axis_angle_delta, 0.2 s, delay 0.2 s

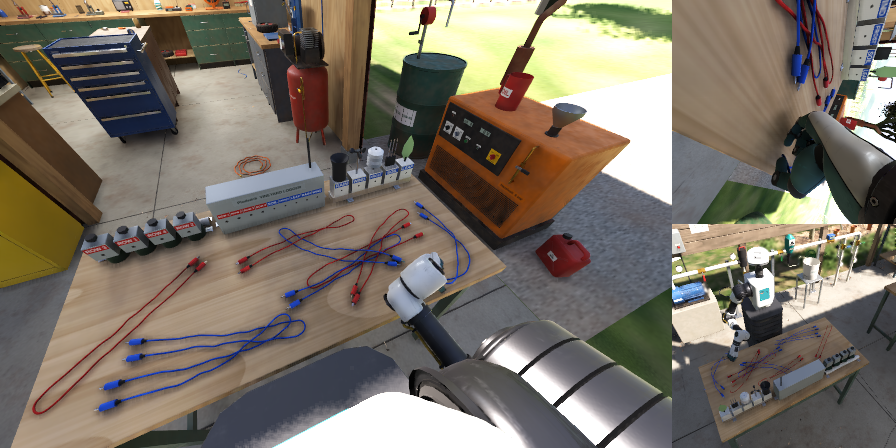R 253 -430 15, -34 -63 -70, 94 -20 -28, 9, tips 17 29 107, 18 64 108, 7 42 72, -10 41 62, -22 39 56. Base. Head -22 48. Camera 68 -34 635, 61 -25 -75, -37 -93 0

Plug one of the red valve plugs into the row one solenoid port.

position: 0.2 0.2 0.8; gripper: 1.0; thumb: 0.0 -0.1 0.0; index: 0.0 0.1 0.0; middle: -0.1 0.2 0.2; ring: 0.0 0.0 0.3; little: 0.1 0.0 0.3
base: 0.0 0.0 0.0
